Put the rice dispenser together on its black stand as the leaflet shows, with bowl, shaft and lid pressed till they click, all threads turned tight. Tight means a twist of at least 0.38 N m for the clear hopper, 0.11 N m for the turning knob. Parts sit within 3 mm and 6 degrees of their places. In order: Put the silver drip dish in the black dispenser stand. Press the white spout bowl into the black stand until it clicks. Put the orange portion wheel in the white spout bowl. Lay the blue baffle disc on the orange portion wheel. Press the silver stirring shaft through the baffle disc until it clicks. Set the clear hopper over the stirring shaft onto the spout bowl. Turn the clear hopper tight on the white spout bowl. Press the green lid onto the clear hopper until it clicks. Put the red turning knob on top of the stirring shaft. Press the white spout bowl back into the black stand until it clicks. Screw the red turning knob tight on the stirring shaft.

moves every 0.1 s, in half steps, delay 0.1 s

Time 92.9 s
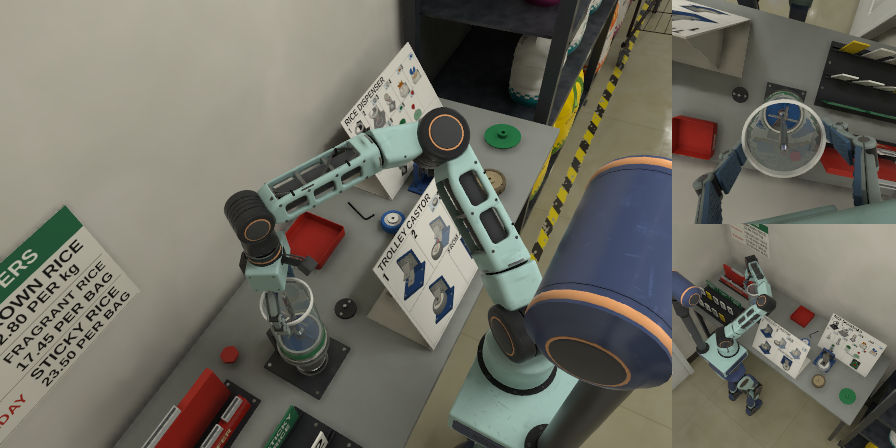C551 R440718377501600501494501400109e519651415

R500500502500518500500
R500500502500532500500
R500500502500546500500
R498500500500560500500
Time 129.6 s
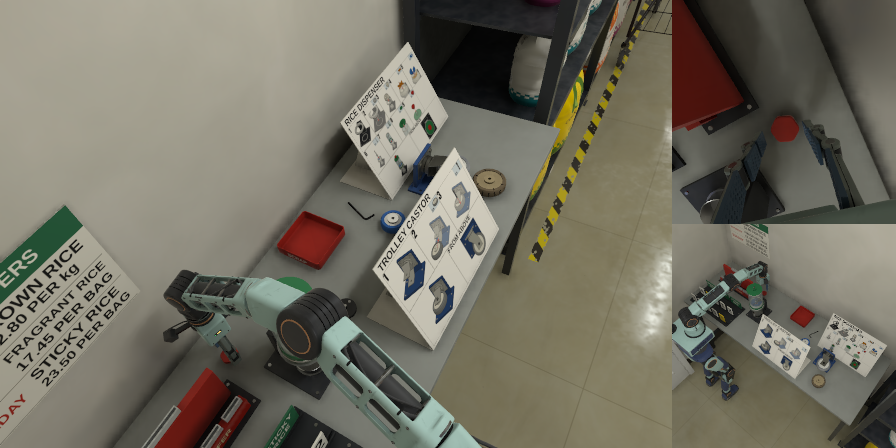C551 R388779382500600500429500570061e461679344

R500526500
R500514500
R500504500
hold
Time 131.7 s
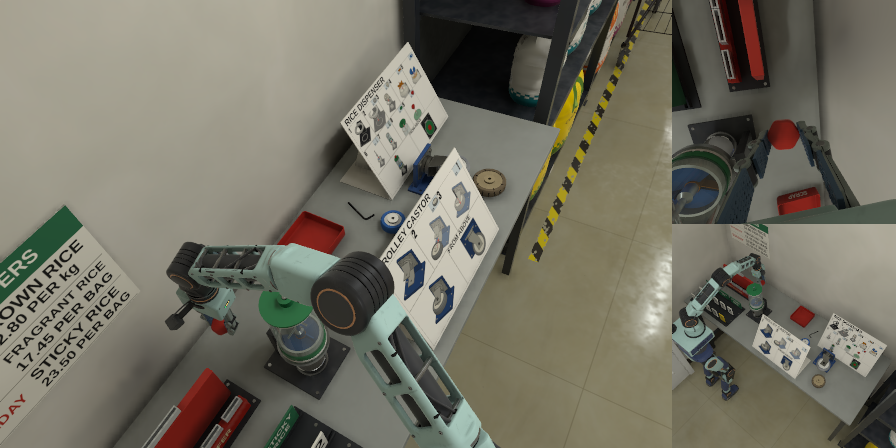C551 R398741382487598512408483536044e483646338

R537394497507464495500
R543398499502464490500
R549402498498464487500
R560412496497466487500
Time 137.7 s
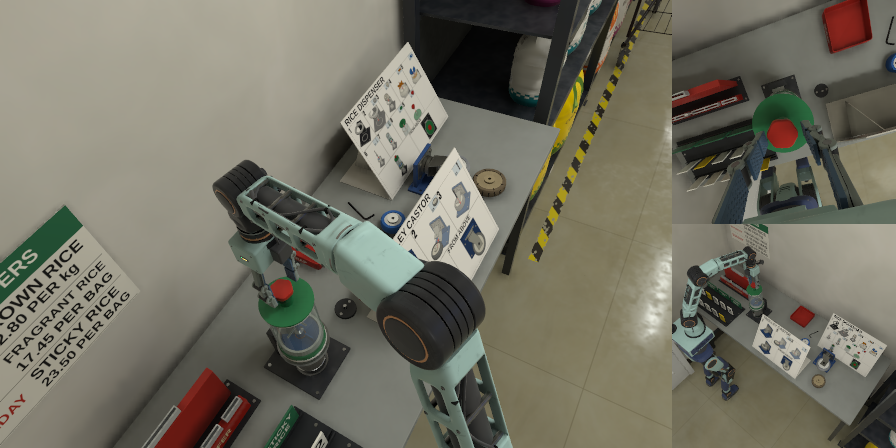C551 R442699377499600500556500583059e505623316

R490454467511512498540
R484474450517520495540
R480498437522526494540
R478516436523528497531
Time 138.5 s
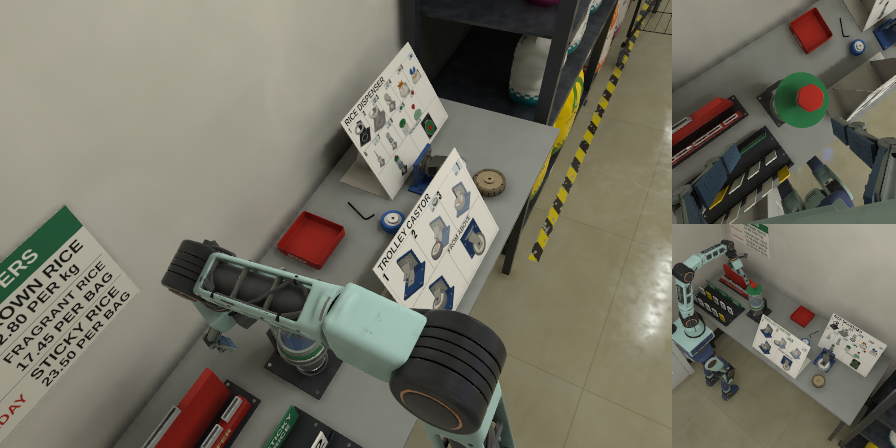C551 R435697357507596528579478557135e507617298

R488546467525526505500
R493548472525526507500
R496550479525526507500
R499554484527524510500
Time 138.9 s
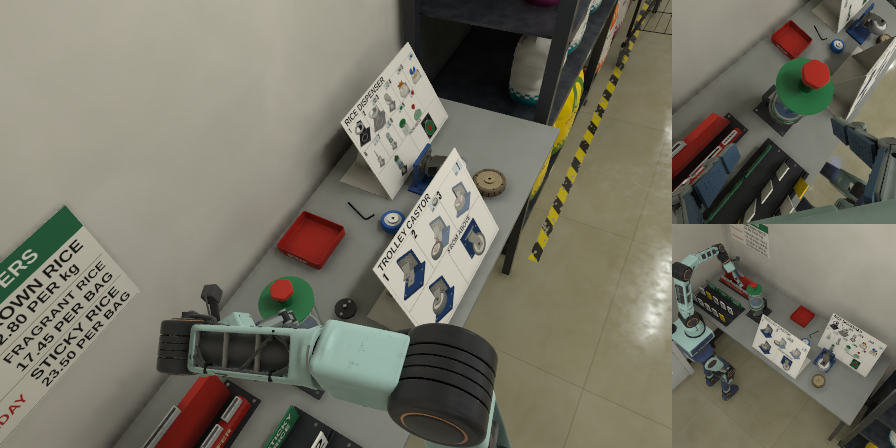C551 R433707350510589545589472535135e506617295

R502554490526522512500
R506556493526522513500
R509558498528522514500
R509558504528522514500
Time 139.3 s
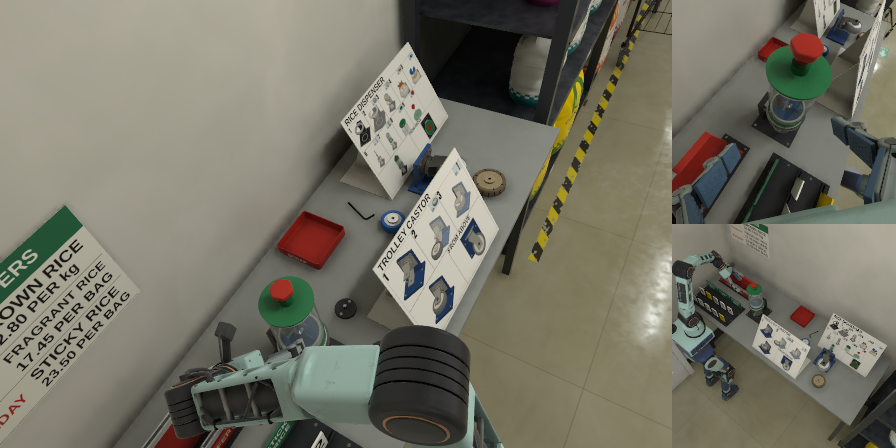C551 R433719348512579561596475514135e500618295

R511558506527520516500e451518519
R512560511527520518500e447524522
R513562517527518518500
R513560525525516517500
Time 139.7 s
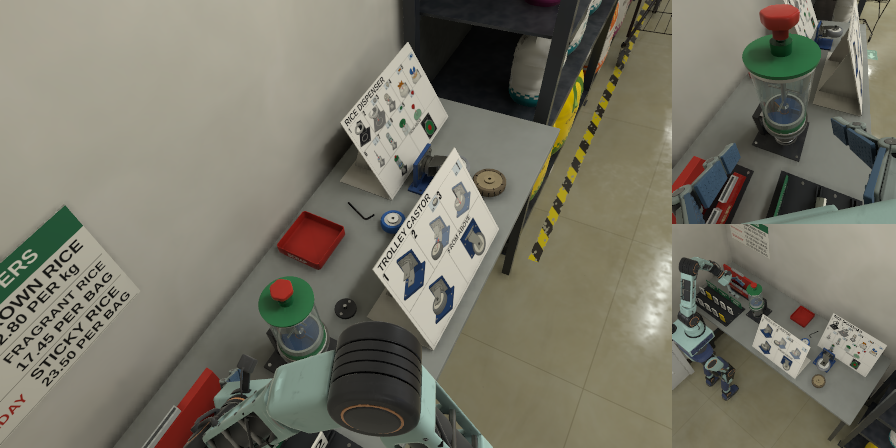C551 R435732350513566574599486495135e489623299

R514558529523514517500
R512544529518510514500
R509530526511504508500
R507514518503502505500
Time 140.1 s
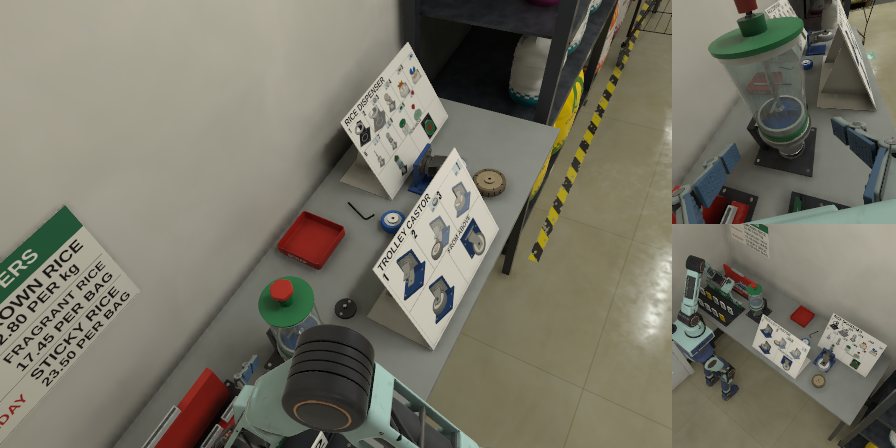C551 R437743356513555583599499485135e476630302

hold
R500500500
hold
hold
hold
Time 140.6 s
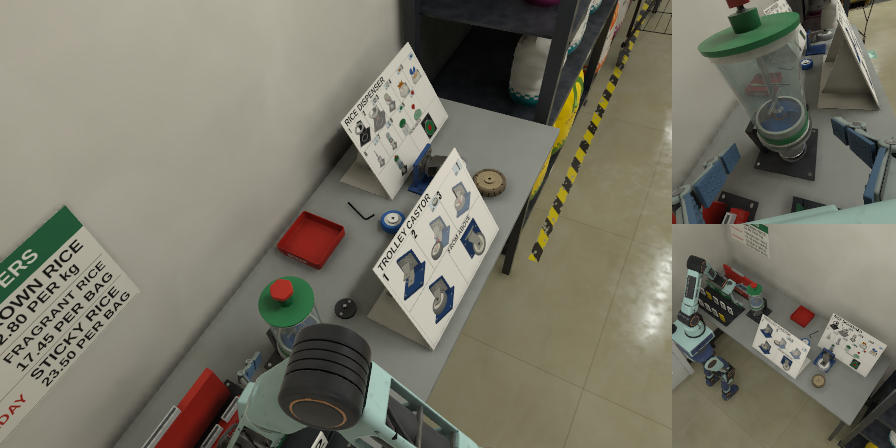C551 R438744358513555583599500485135e475631303

R501506516
R499514533
R501520543500500498500
R502522541
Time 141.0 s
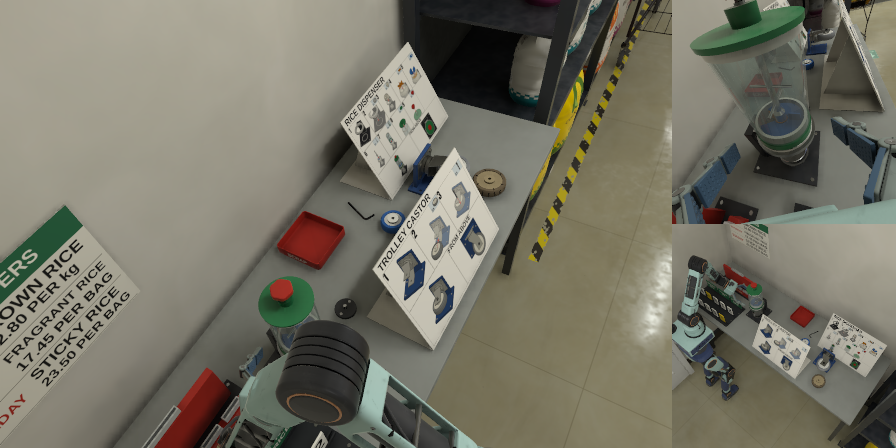C551 R438746362513555583599500485135e474632305

R505522538
R505520536
R505522534
R506522532
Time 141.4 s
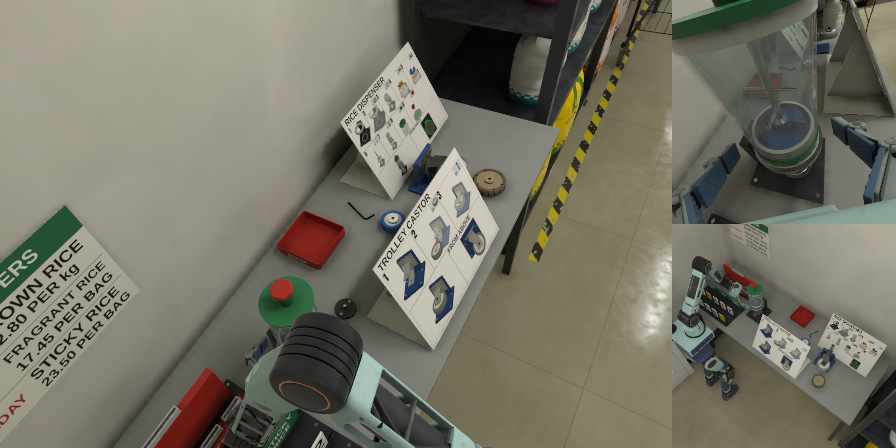C551 R439751370513554583599499485135e472635309

R504520529
R503516525
R503508515
hold
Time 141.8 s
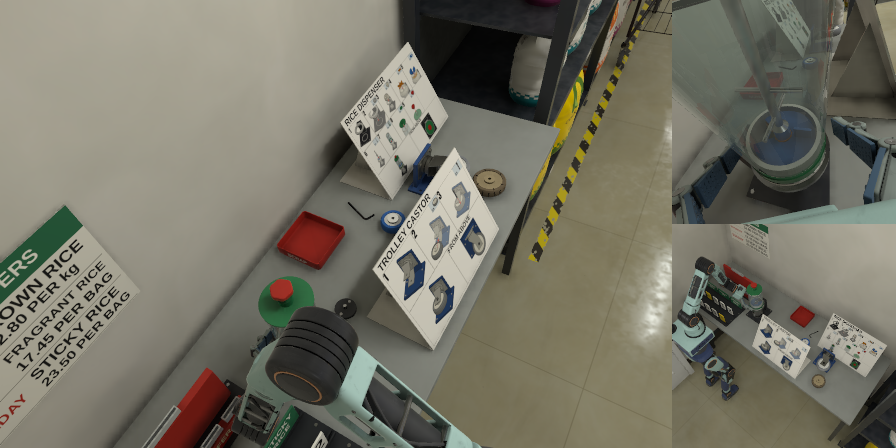C551 R440755377513554583599499485135e470638313

R500500500
R500500500500500500482
hold
R500500500
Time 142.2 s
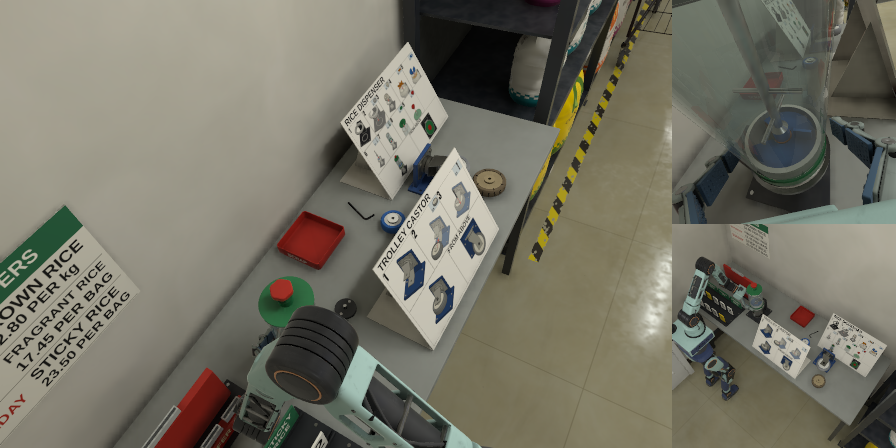C551 R440755377513554583599499485128e470639313

hold
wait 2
R500502500
R500504500
R500506500
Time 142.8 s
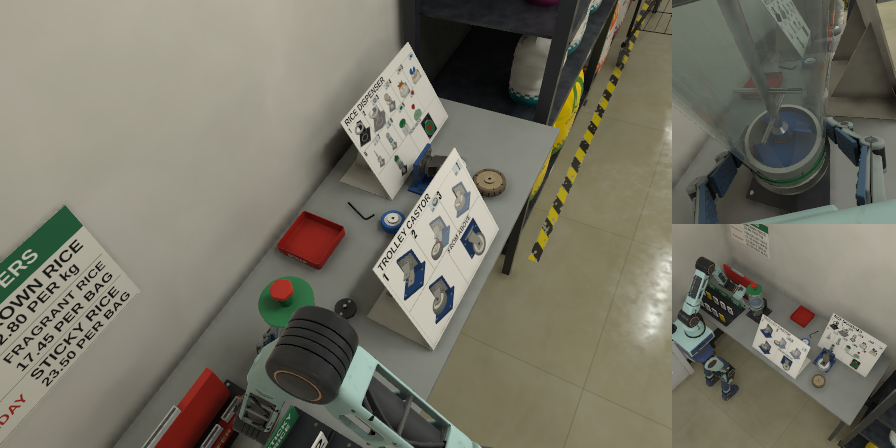C551 R440755377513554583599499485117e470639313

R500506500
R500506500
R500506500
R500508500500502502500
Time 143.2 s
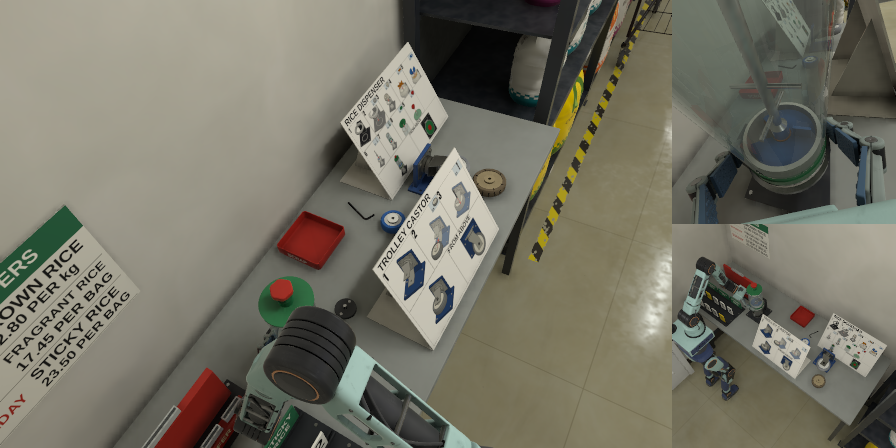C551 R440756377513554583599499485117e469639314

R500500500500500500500
hold
hold
hold
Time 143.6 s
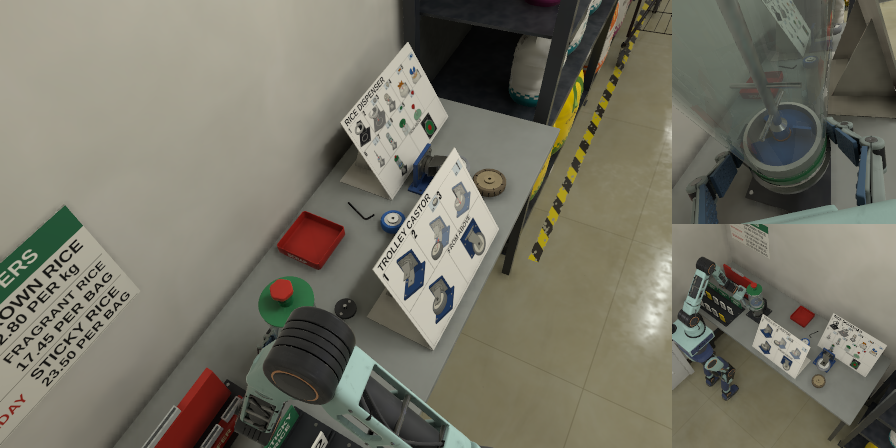C551 R440756377513554583599500485117e469640313

hold
hold
R500496500500502502500
R500494500498502502483
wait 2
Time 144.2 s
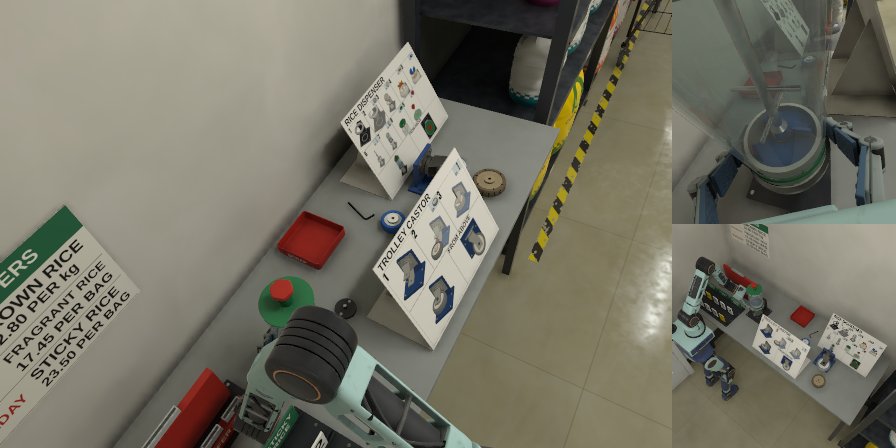C551 R440755377513555582599500484113e469639313

hold
hold
hold
R500500500
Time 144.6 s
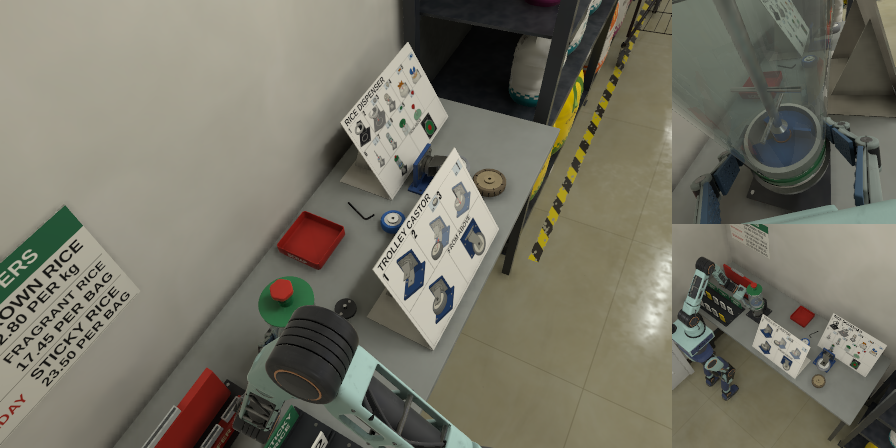C551 R440755377513555582599500484112e470639313

R500494500
R500488500
R500486500
R500492500
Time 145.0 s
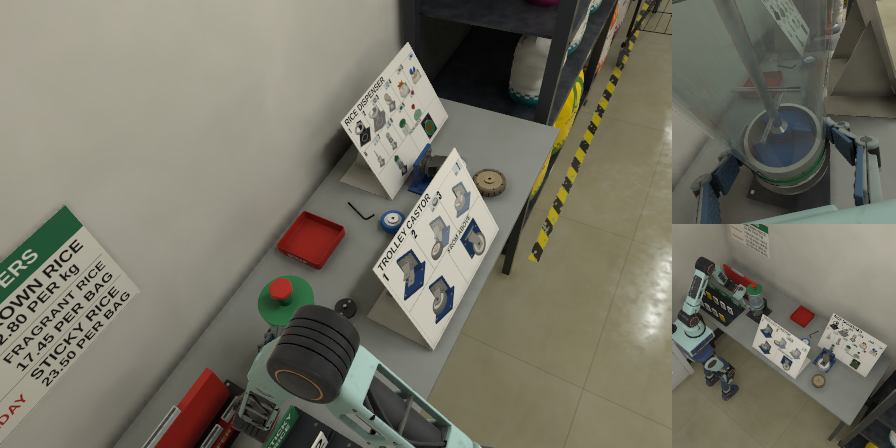C551 R440754377513555582599500484111e470638313

R500510498
R500522498
R500522498500500498500
R503528496496500497500
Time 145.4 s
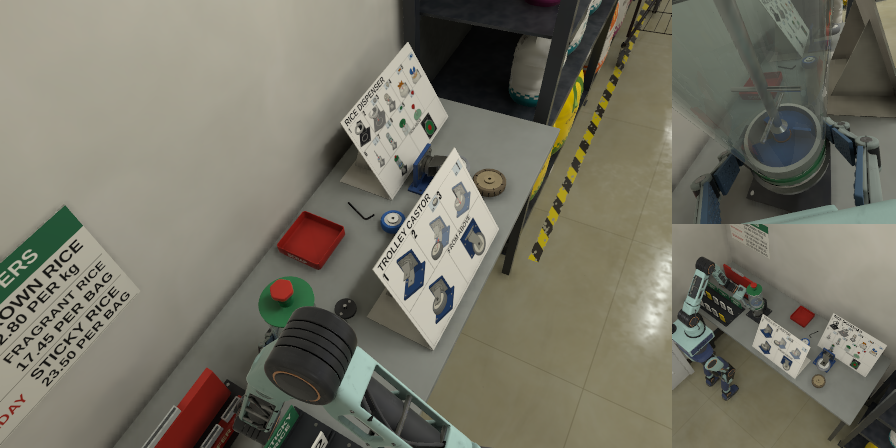C551 R440755377513554583599501484112e469639313

R503534496494500499500
R503540495492500498500
hold
hold
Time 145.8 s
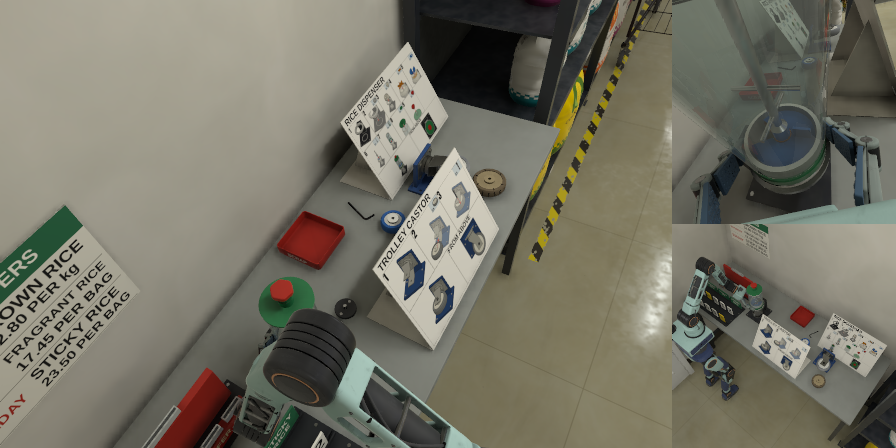C551 R440755377514553583599501484112e468640314

R502516498496500499500
R500496500500500500500
R500492500
hold
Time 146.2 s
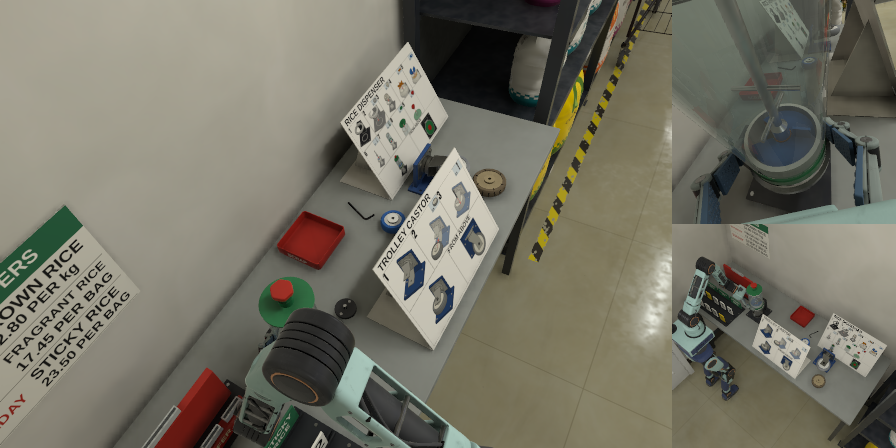C551 R440755377514553583599501484111e469639313

hold
R500496500
R500498500500500500520
R500500500
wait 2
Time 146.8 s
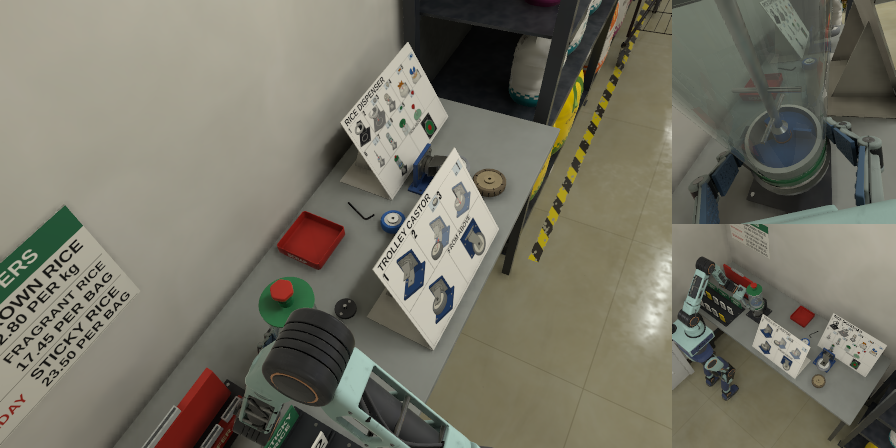C551 R440755377513553584599501484118e468639313

hold
hold
hold
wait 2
R498488481
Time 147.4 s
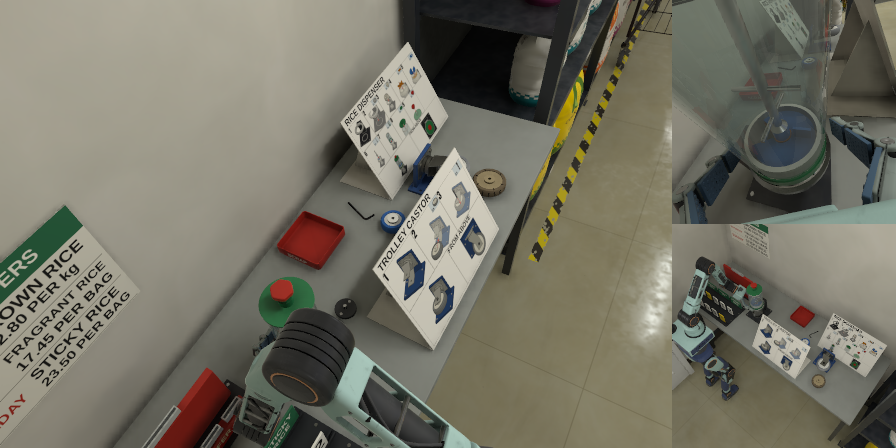C551 R440755377513553583599501484132e468639313

R494476462
R490466449
R491466445
R491464443
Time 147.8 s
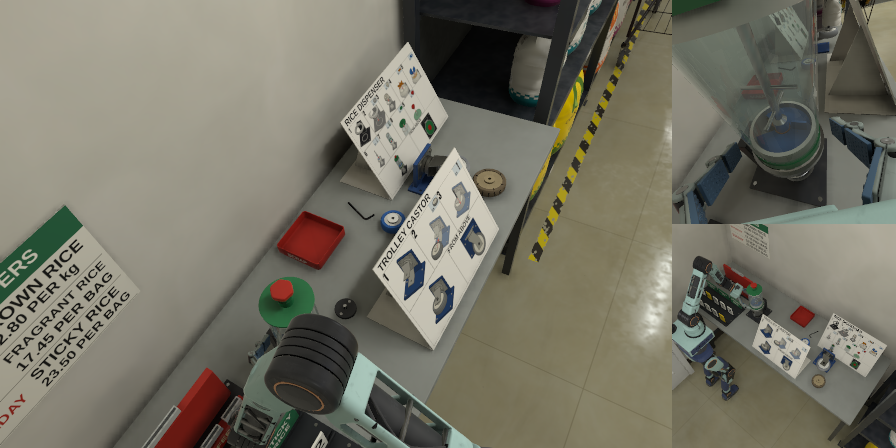C551 R439751370513554583599501484132e470636309

R489462445
R481454445496500497500
R470448447493496493500
R464448456487490485500
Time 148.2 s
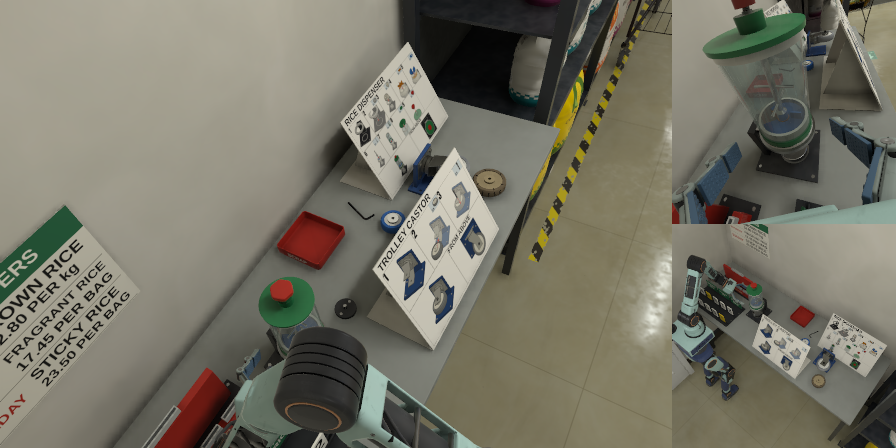C551 R436742357513554583599500484132e475631302

R464452468480484478500
R466456479476480477500
R468456485478480477460
R471456490478480477460
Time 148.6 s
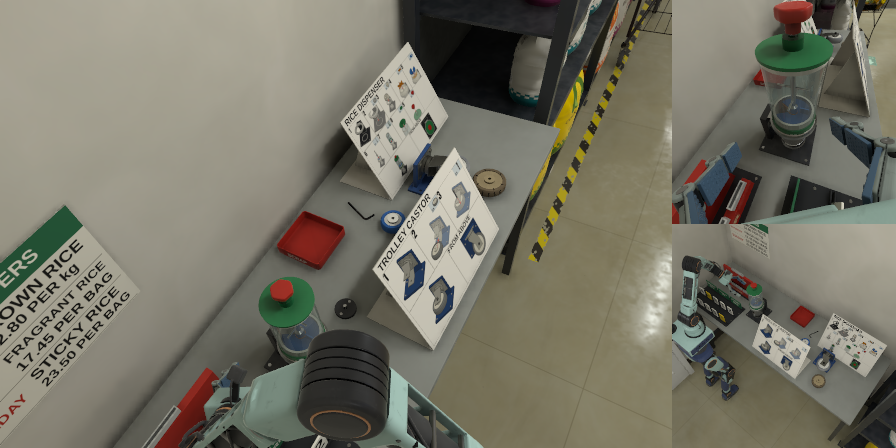C551 R429731350513563576599484496132e482626299

R471458494478478479460
R476458499478476479460
R479458502477476481460
R482458507477474481460
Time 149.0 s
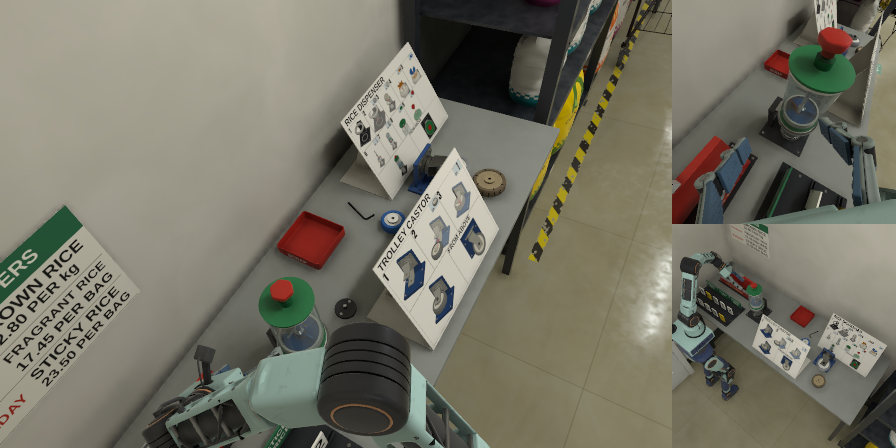C551 R423722348513573567594469515100e487624299

R485458511479474481470
R489456514479474483500
R493458515478472485500
R496460518478472485500
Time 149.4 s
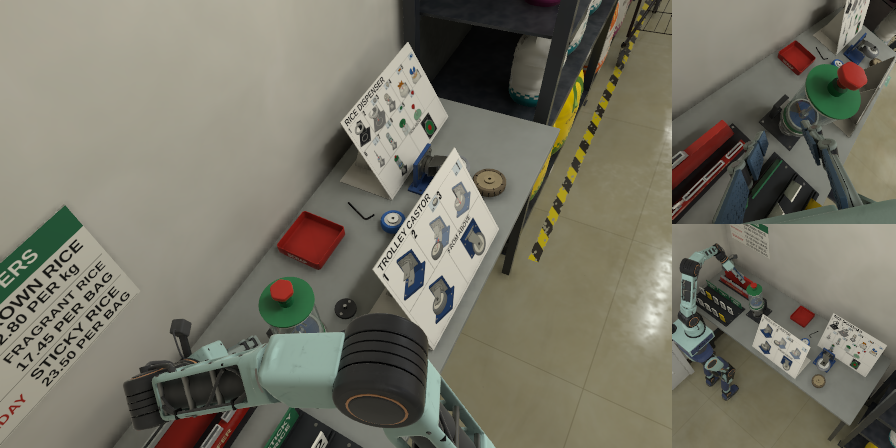C551 R420713350512582556584461538056e491622301

R502460521478472485500
R506462522478470487500
R508464522480470490500e521498517
R511466525480470490500
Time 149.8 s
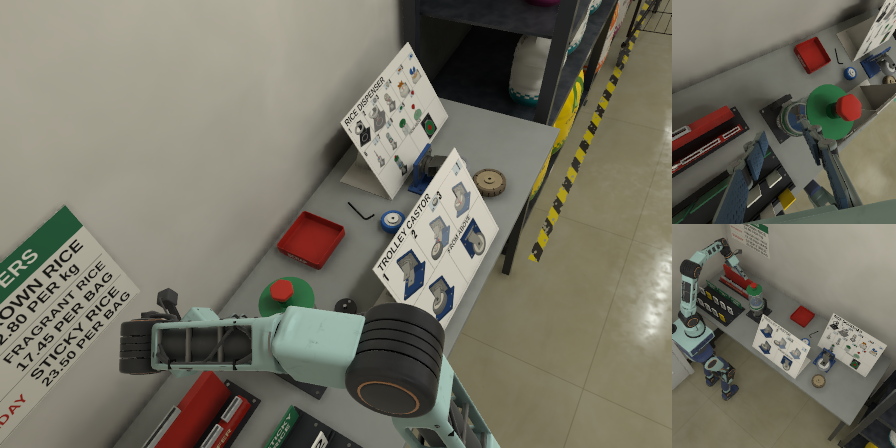C551 R420704354510589544569461561056e496621303

R515468528479468492500
R517468526481468494500
R523468527481468494500
R523472529481468494500
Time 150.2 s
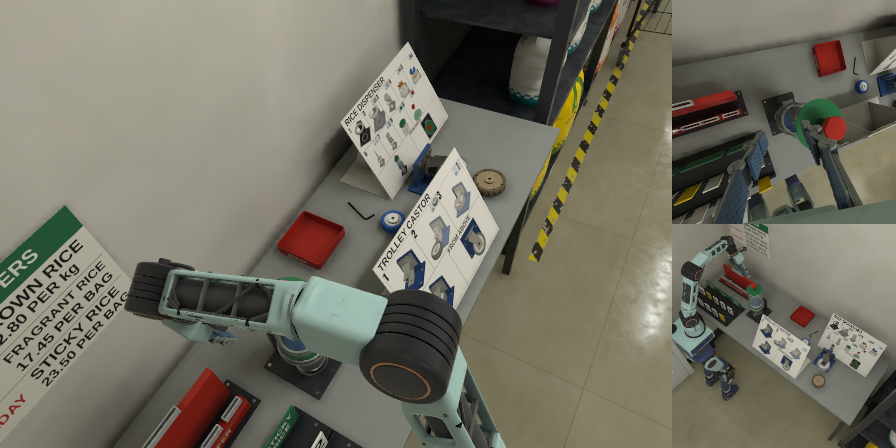C551 R423697359507594532550469581056e500621307

R524474531481468494500
R528476532480468496500
R532476533482466498500
R533478537482466500500
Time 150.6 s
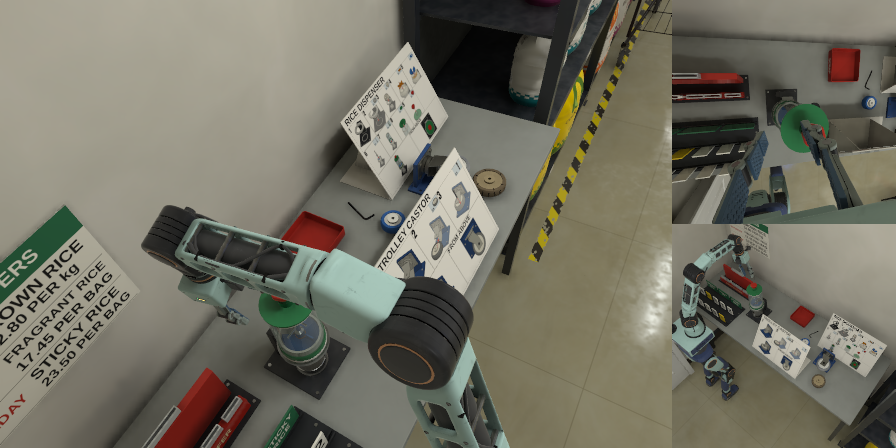C551 R429691366505598519527481594056e502622311

R535482538482468500500
R537492540483468503500
R537502538485470503500
R527516526489478502500
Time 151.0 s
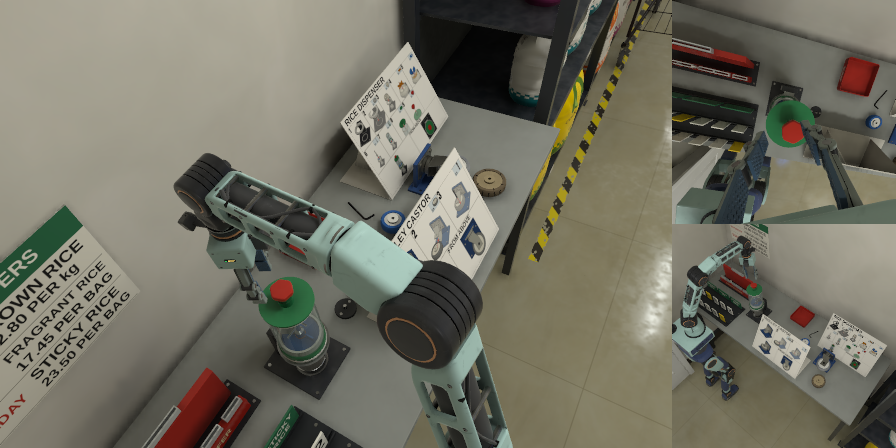C551 R436687374501600506503494600056e505623317

R513526515494486501500
R504518503
R500506500
hold
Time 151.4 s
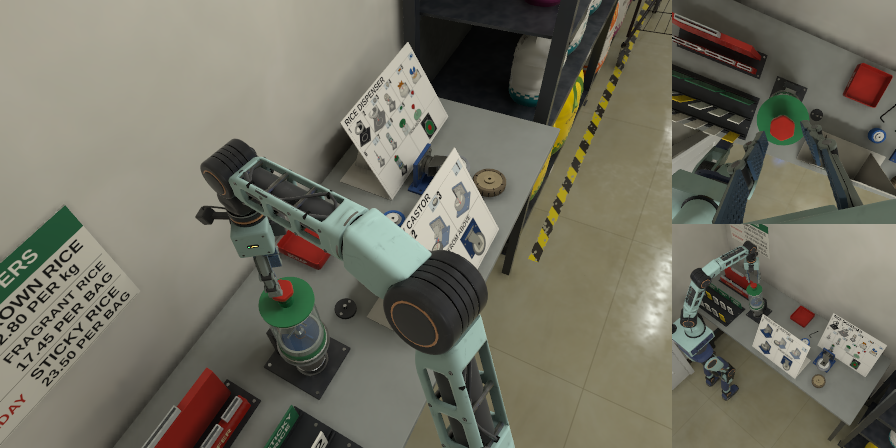C551 R440691378500600499491501600056e507625321

R500500500500500500500
R500502500
R502506498500506500500
R503512496502512498500
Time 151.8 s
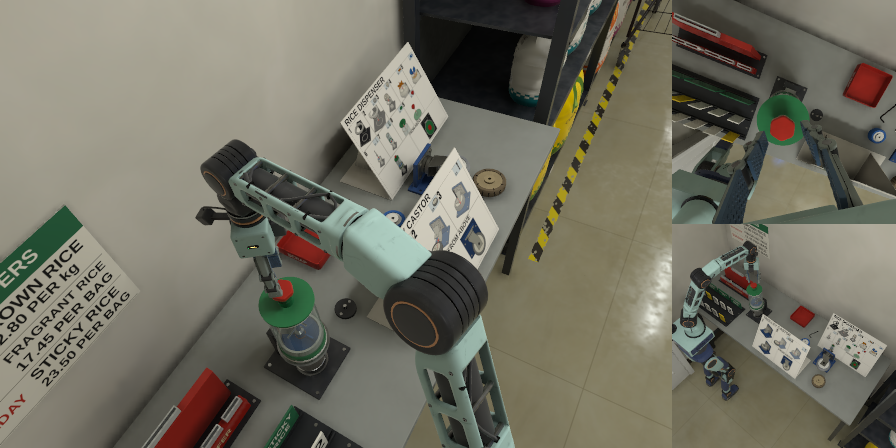C551 R440691378500600500491500600056e507625321

R503516496502516498500
R503520495502518498500
R505526497500514498500
R502530498500510500500
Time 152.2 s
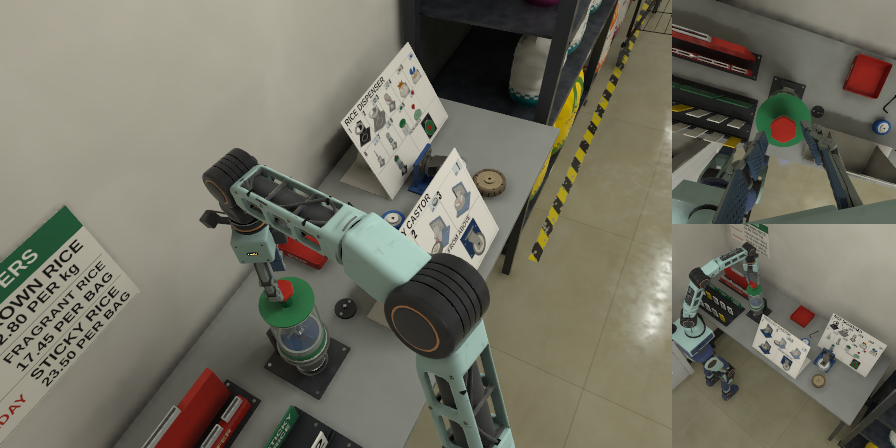C551 R441695377501600501502499600056e507624319

R500532500
R500530500
R502518500
R502506500
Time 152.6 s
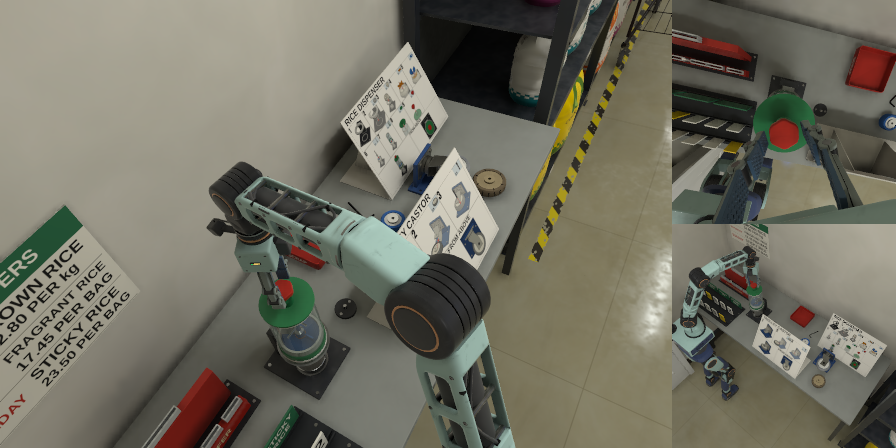C551 R441701377501600501507499600056e507624320

hold
hold
hold
R498500500500500498485
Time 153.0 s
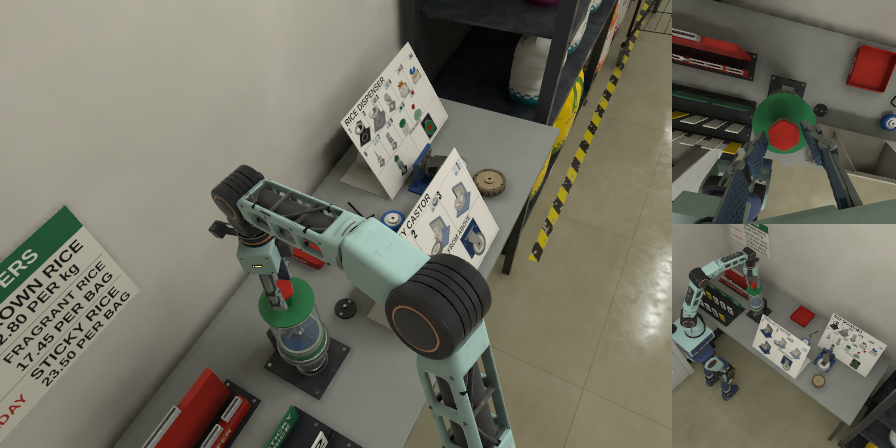C551 R442702377501600501507499600056e507624319

hold
hold
hold
hold
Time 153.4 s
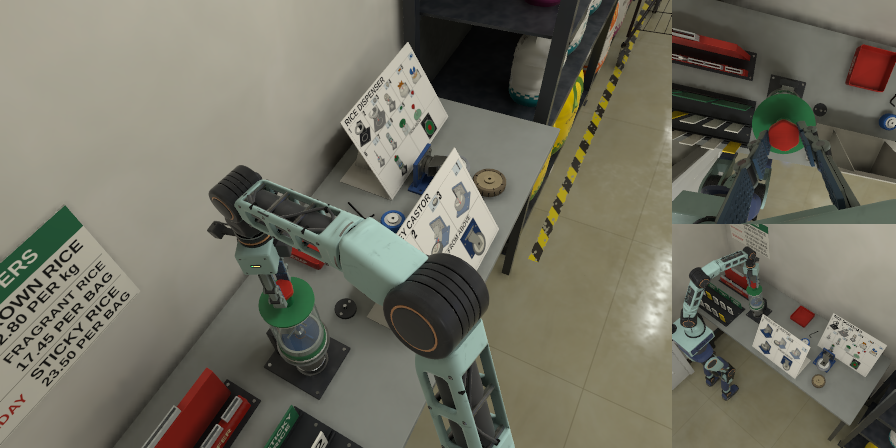C551 R441702377502600501507499600044e507624320

hold
R500500500500508500500
R500500500500520500500
R500500500500536500500
R500500500500550500500
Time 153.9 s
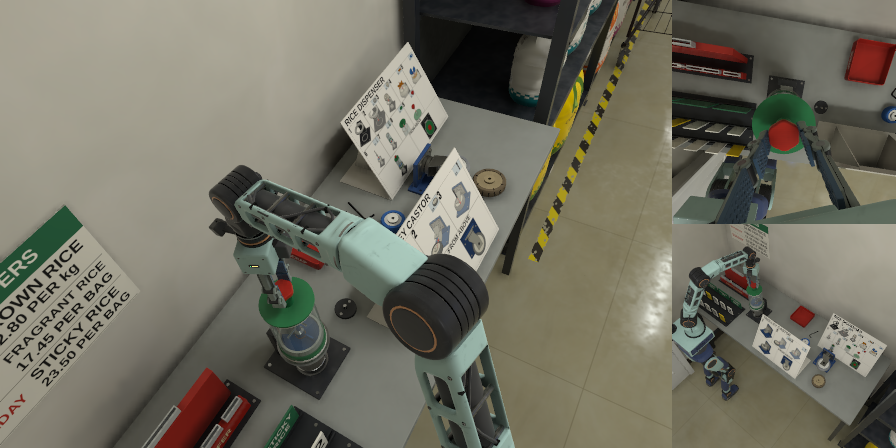C551 R441702377502600501517499599044e507624319

R500500500500566500500
R500500500502580502500
R500500500502588500500
R500500500500588500500
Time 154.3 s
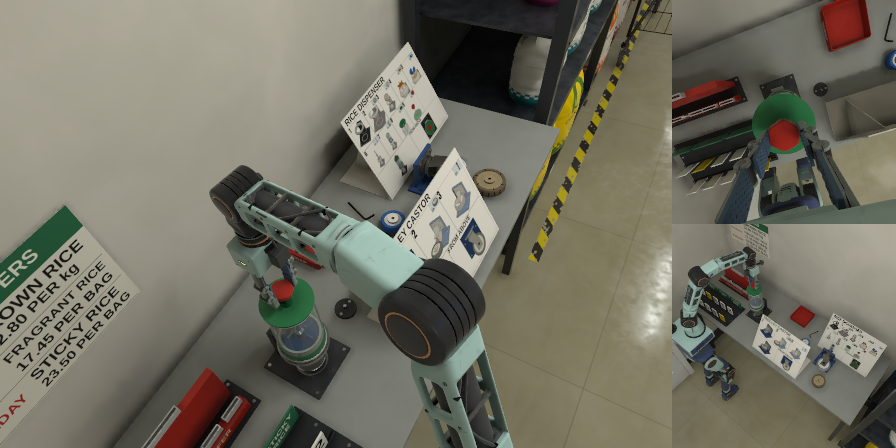C551 R441702376501600501565498576044e505624318

R500500500500590500500
R500500500502590500500
R500500500502590500500
R500500500500590500500
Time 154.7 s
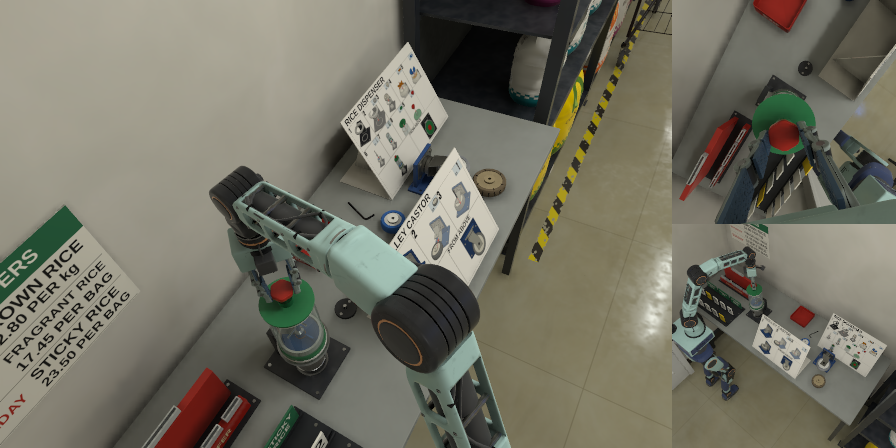C551 R441702376501600501598499519044e503623316

R500500500500590500500
R500500500500590500500
R500500500502590500500
R500500500502590500500
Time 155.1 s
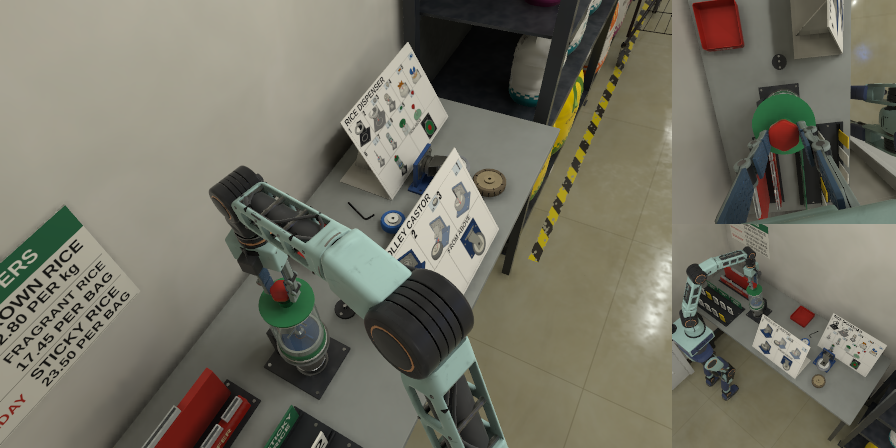C551 R441702376501600501588499453044e502623314

R502500500502590500500
R502500500500590500500
R500500500502584500500
R500500500502572500500
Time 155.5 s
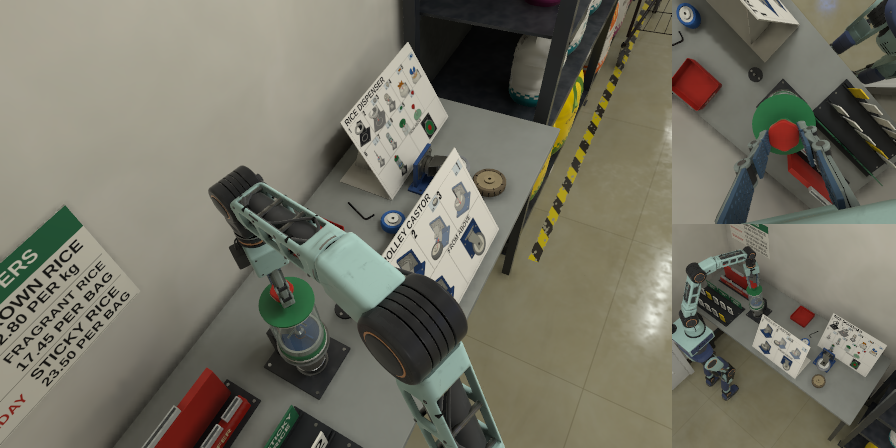C551 R441702376502600501540500408044e500623312

R502500500500558500500
R500500500500544500500
R500500500500526500512
R500500500500510502500
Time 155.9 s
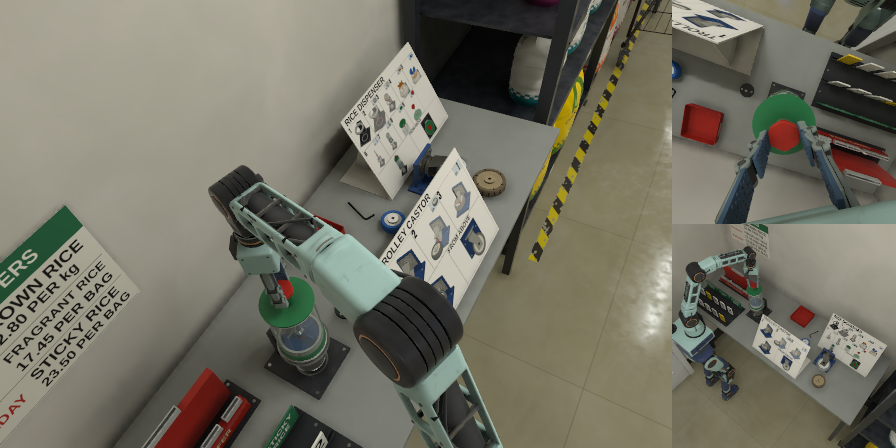C551 R441702377502600500501500400044e498623312

hold
hold
R500500500500478500500
R500500500500442500500
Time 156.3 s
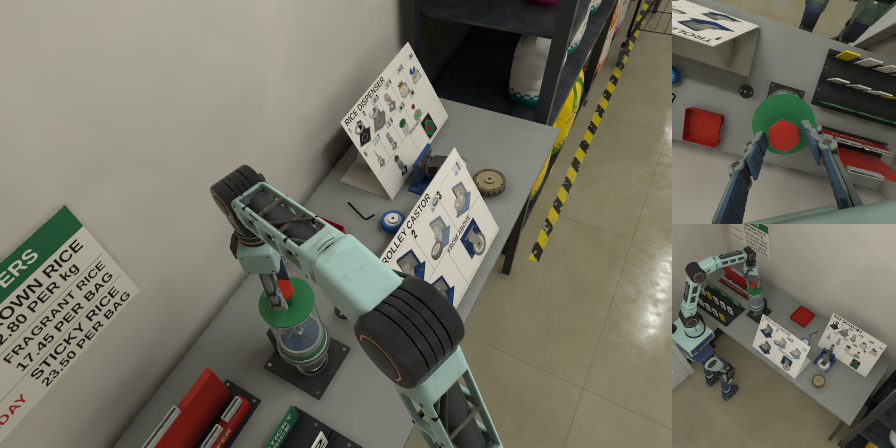C551 R441702376501600500501500400056e499623312

R502500500500416498500
R502500500500406498500
R498500500500404500500
R500500500500404500500
